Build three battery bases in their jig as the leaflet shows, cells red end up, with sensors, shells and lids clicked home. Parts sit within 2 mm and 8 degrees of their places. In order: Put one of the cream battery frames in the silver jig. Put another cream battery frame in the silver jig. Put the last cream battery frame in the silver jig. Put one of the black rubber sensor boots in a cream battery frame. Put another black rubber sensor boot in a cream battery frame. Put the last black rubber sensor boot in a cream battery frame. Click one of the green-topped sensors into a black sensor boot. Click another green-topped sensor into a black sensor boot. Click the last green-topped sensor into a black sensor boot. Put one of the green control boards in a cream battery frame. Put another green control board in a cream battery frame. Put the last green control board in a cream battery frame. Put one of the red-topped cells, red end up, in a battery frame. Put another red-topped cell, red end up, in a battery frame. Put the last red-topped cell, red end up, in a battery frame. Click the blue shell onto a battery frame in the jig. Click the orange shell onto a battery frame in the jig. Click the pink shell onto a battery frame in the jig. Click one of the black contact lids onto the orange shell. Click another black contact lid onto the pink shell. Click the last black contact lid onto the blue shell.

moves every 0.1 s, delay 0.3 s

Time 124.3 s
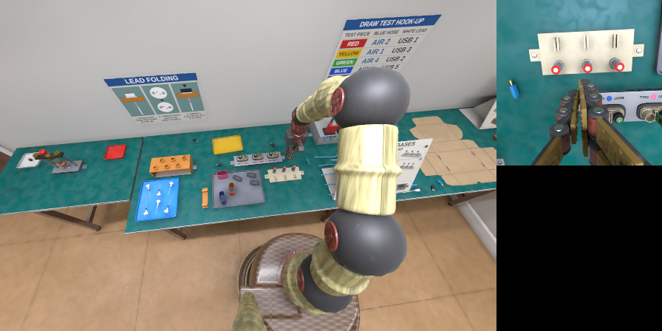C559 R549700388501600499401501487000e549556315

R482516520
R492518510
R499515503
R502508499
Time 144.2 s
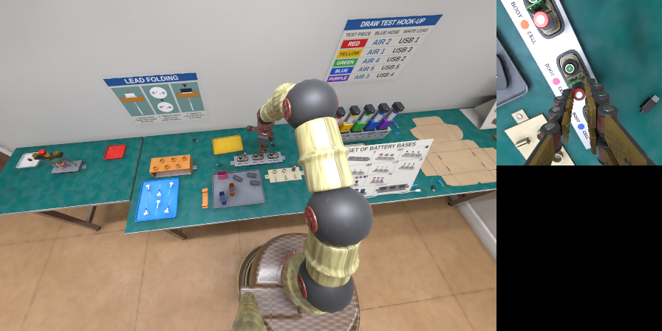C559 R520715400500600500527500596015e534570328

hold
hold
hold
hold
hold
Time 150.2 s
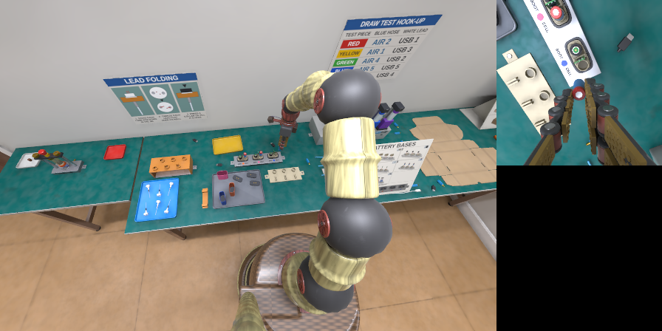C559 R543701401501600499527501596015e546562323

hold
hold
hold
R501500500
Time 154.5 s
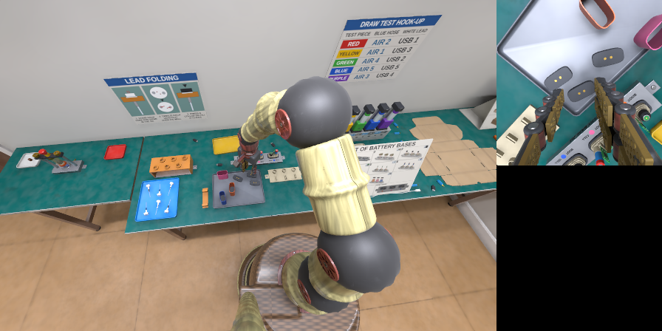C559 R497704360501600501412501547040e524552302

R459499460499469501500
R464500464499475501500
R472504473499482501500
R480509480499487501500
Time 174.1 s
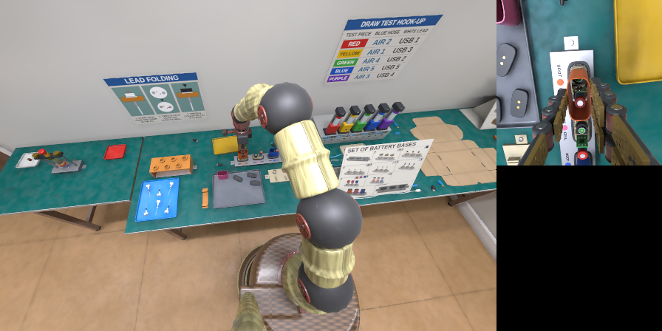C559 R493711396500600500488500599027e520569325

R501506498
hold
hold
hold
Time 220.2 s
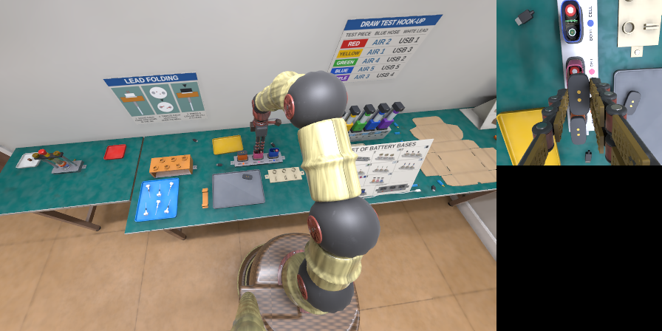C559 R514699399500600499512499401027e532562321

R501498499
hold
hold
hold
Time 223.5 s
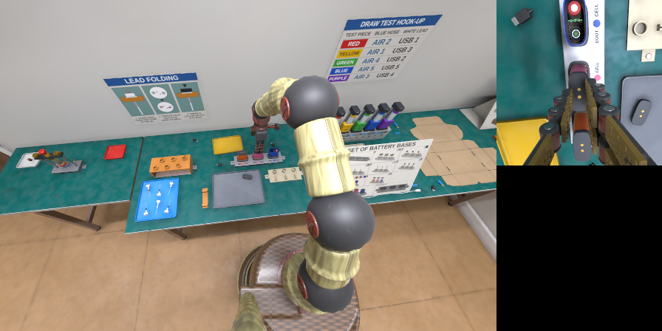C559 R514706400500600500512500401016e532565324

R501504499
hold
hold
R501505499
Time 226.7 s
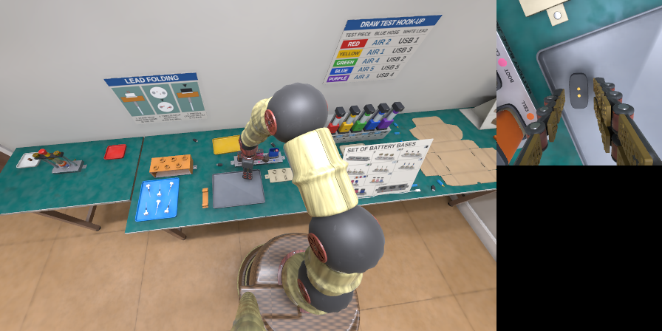C559 R501720368500600500483500401037e523562315

R501508499
hold
hold
hold
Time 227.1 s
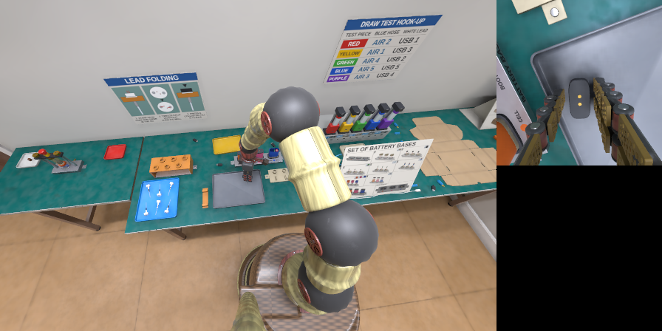C559 R501725368500600499483500401037e522566317

R501499499500500500483
Re498500505
hold
hold
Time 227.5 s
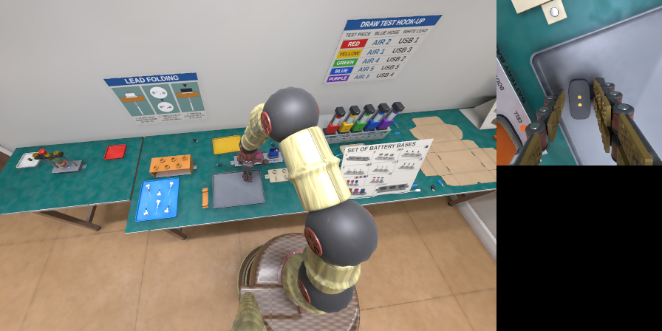C559 R501726368500600500483500401037e521567318

hold
hold
hold
R500498499501500500492
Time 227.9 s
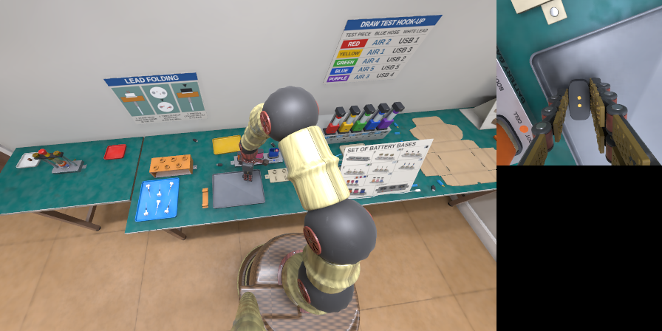C559 R501726368500600500483500401028e521566318

hold
hold
hold
hold
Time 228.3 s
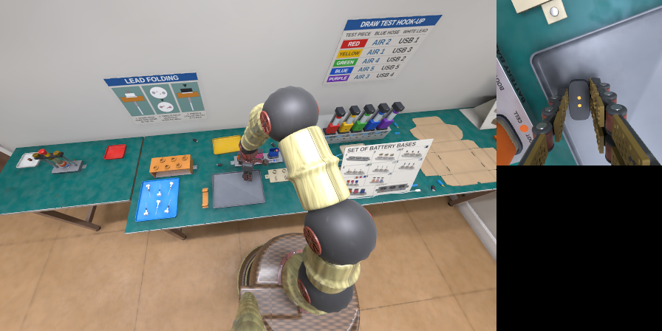C559 R501726368500600500483500401027e521566318

hold
R501487499
R502474500
R505459503500498500500
R511453507499496500500
R520452516499494500500
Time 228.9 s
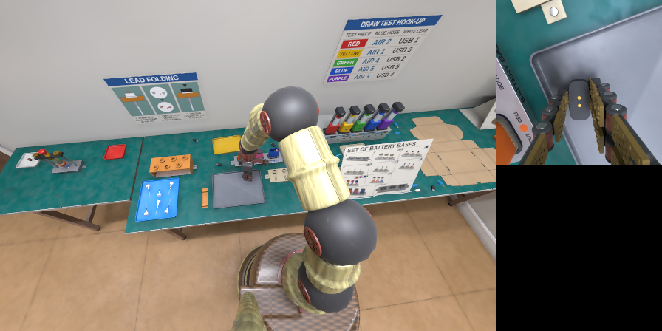C559 R501723368500600501483501401027e522563315

R528458525499492500500
R535468532499491500500
R540477535500491499500
R543485537500491499500
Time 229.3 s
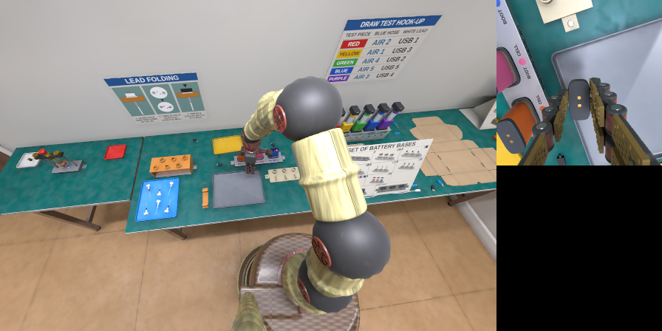C559 R506705373500600500490500401027e530554310

R543490537501491499500
R542494536501492500500
R539498533501493499500
R532503527501495499500
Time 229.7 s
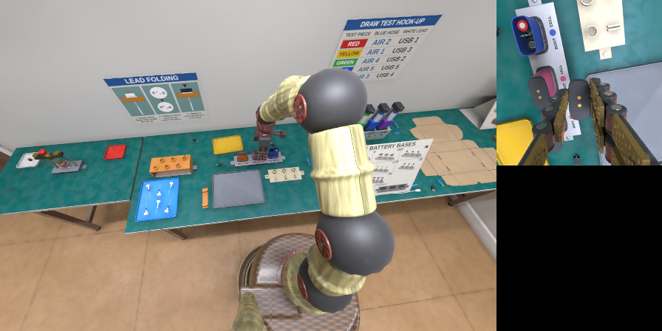C559 R522697388500600499503499400027e538555315

R523507520501497499500
R513512510501498500500
R505512503
R501508499
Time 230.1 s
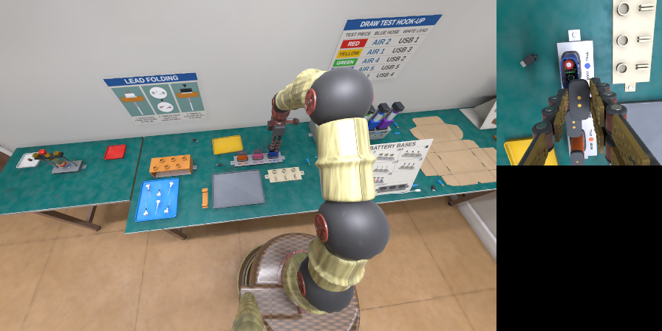C559 R536697401500600499511499401027e543560322

hold
hold
hold
R502500499
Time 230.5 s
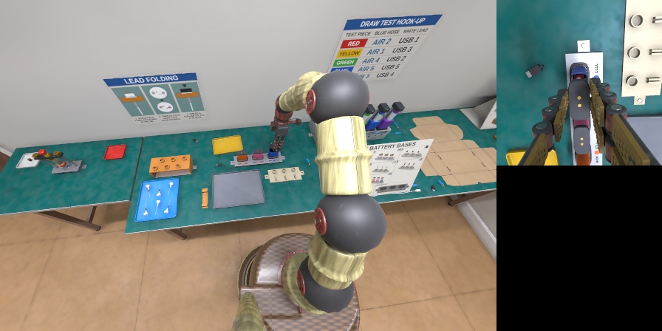C559 R538702402500600500513500401027e544562324

R502502498
R502505498
R501508499
R501510499
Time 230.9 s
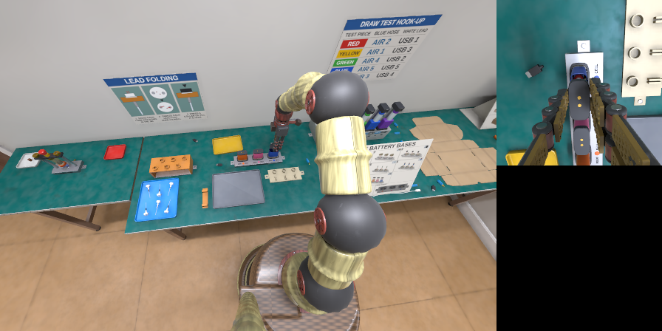C559 R538702402500600500513500401027e544563324

R501510499
R501507499
R501504499
R501502499
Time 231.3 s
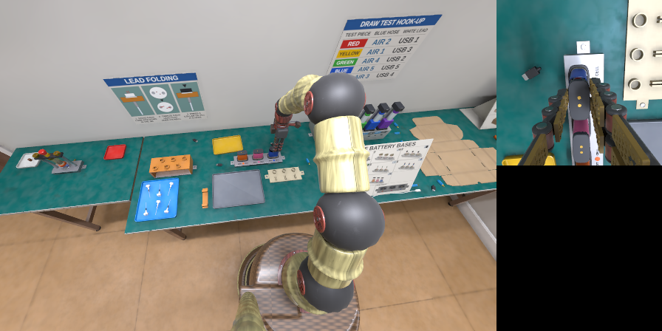C559 R538707402500600500513500401027e544565326

R501502499
hold
hold
hold
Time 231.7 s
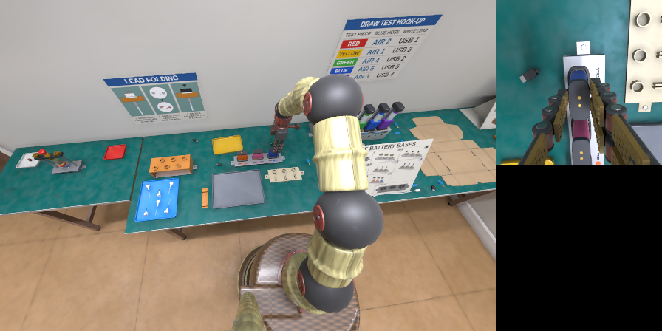C559 R538709402500600500513500401027e544566327

R501498499500500500510
R501498499500500500507
hold
hold
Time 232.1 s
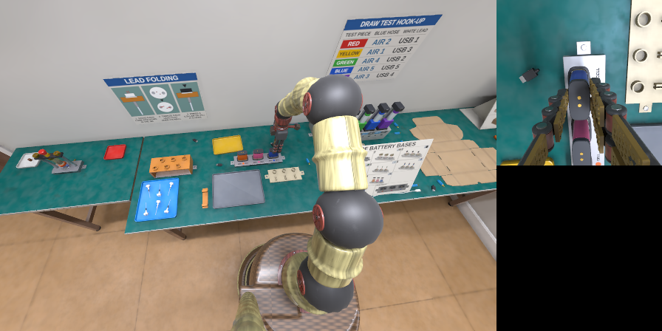C559 R538709402500600500513500401027e544566327

hold
R500494499
R500489499
R498489499
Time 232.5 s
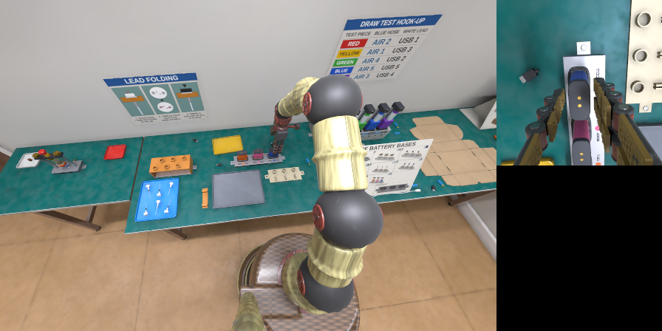C559 R538709402500600500513500401035e544566327

R495495498
R495499498
hold
hold
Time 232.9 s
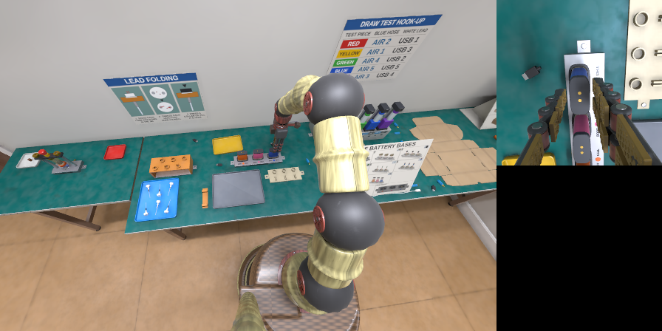C559 R537706402500600500513500401034e543565326

R502498499500500500482
hold
hold
hold
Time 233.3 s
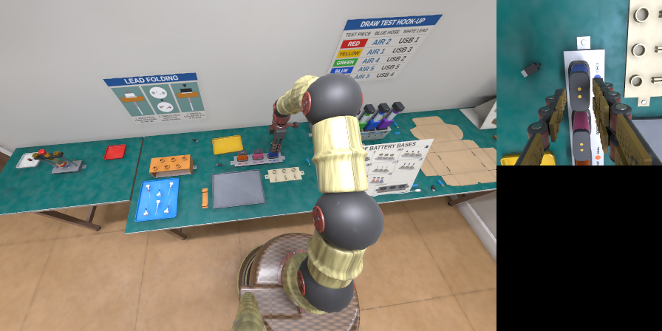C559 R536706402500600500513500401034e543565326

hold
hold
hold
hold
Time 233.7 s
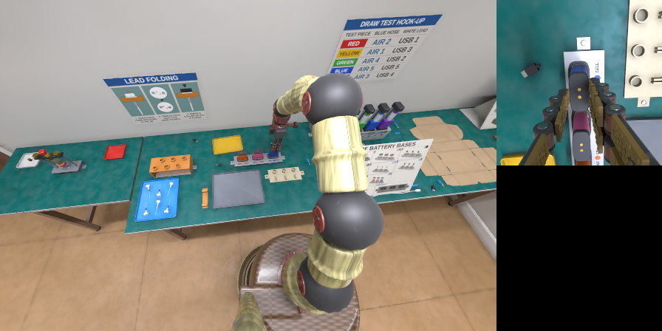C559 R536706402500600500513500401017e543565326

hold
R500501499
R500503499
R501504498
R501503499
hold
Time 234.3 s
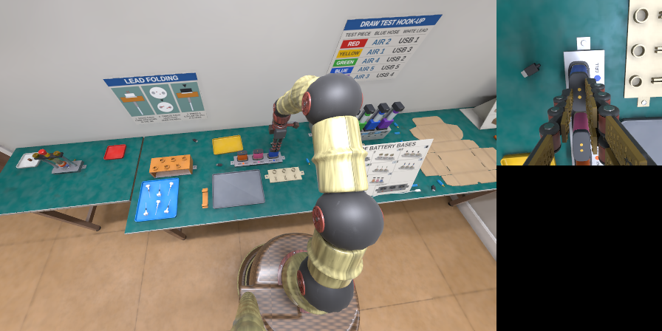C559 R536707402500600500513500401016e543565326

hold
R501505499
R501509499
R501511498
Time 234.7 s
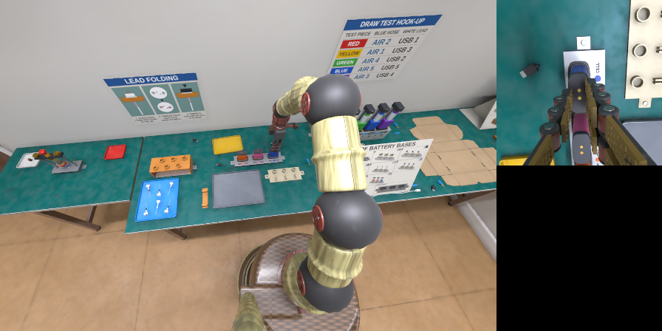C559 R536708403500600500513500401016e542566327

R501513498
R502513498
hold
hold
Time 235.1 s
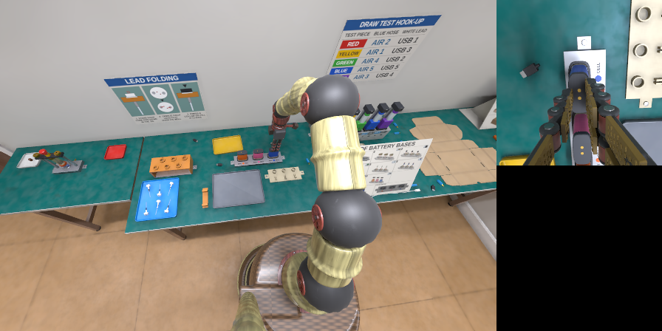C559 R536708404500600500513500401016e542567329

R502503497
R502493497500500500540
R501479497501500500540
R501464497501500500540
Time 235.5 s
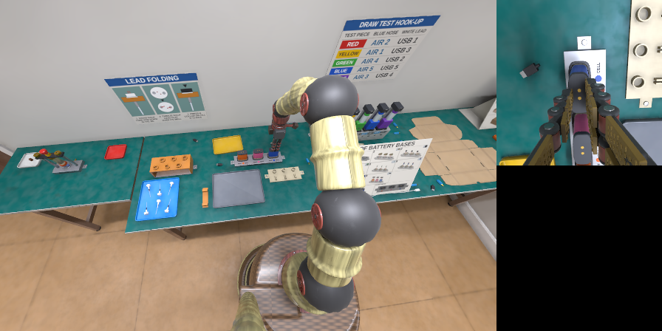C559 R536708404500600500513500401016e543567329

R501454497501500500540
R501454497500500500540
R501461499500500500540
R501468500500500500540
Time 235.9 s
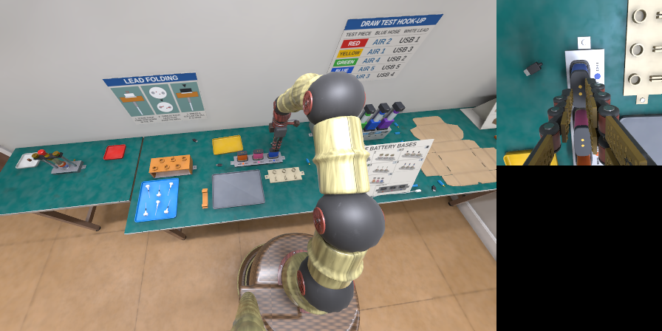C559 R536699402500600500513500401017e543560321

R501477500499500500540
R501483499499500500540
R501490499500500500540
R501495499500500500538
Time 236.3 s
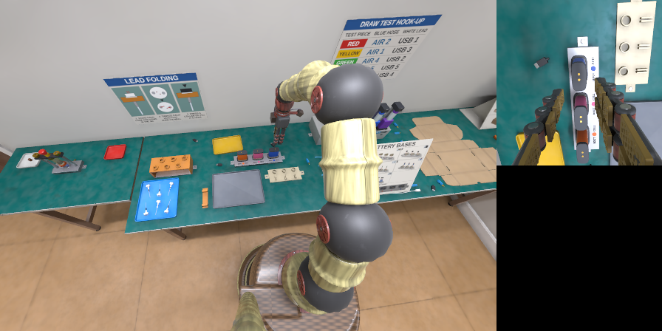C559 R536684402500600501513501401049e543554316

hold
hold
hold
hold
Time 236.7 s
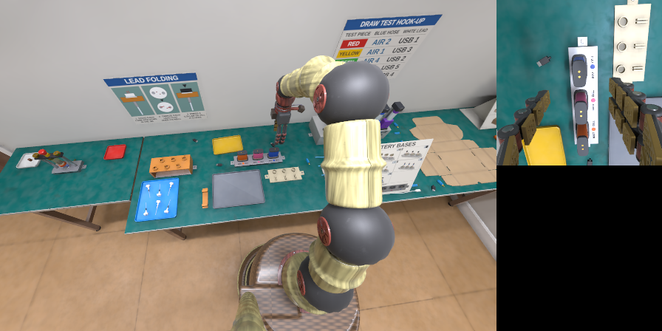C559 R536681402500600500513500401085e543553315

hold
hold
hold
hold
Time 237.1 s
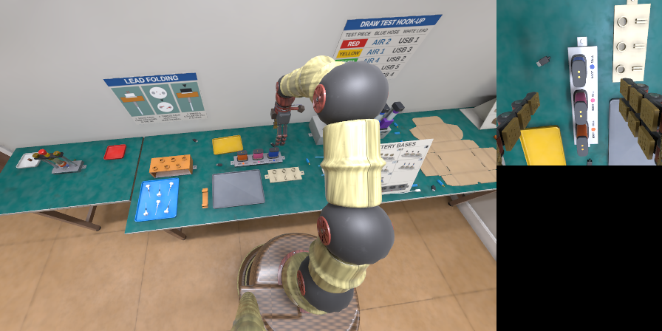C559 R536681402500600500513500401100e543553315

hold
hold
hold
hold
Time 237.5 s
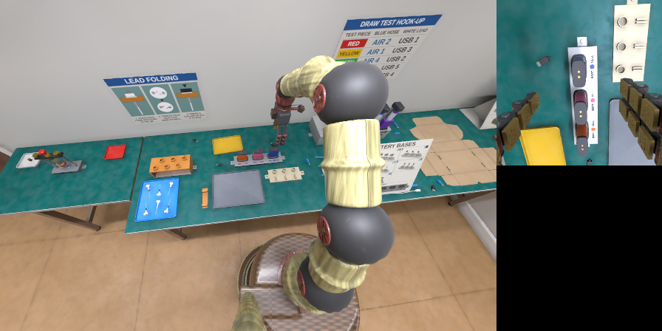C559 R536681402500600500513500401100e543553315

hold
hold
hold
hold
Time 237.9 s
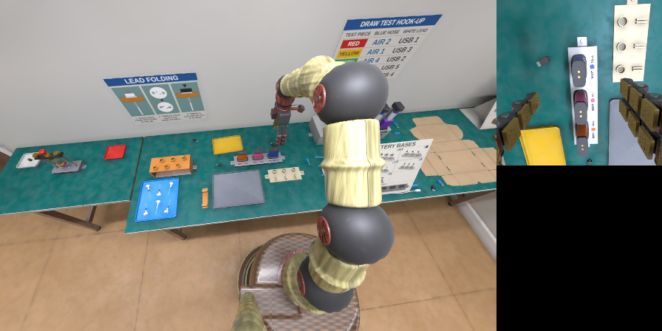C559 R536681402500600500513500401100e543553315

done
